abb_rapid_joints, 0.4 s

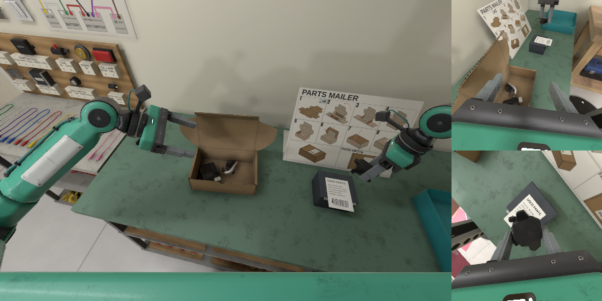R joints 63 85 -69 116 99 -77 -17, 448 -420 191, 0 27 -96, 72 -67 -19, 54. L joints 39 48 -35 124 95 -62 -38, 492 95 287, 11 -86 -50, -99 -5 -14, 89. Torso joints 643. Base. Head 0 50. Camera 131 -1 669, 64 0 -77, 0 -100 0
T_ROB_R: MoveAbsJ [62.6,85.4,-69.2,116.4,98.9,-77.3,-17.1], vmax, fine, tool0;
T_ROB_R: g_MoveTo 53.6;
T_ROB_L: MoveAbsJ [38.7,47.8,-35.3,123.6,95.5,-61.9,-38.0], vmax, fine, tool0;
T_ROB_L: g_MoveTo 88.7;
Set_torso [643.0];
Set_base [0.0,0.0,0.0];
Set_head [0.1,50.0];

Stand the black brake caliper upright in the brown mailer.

T_ROB_R: MoveAbsJ [65.7,80.8,-70.7,117.2,116.8,-66.8,-17.2], vmax, fine, tool0;
T_ROB_R: g_MoveTo 43.7;
T_ROB_L: MoveAbsJ [28.6,35.1,-25.5,117.9,110.3,-55.4,-86.6], vmax, fine, tool0;
Set_base [0.0,-0.2,0.0];
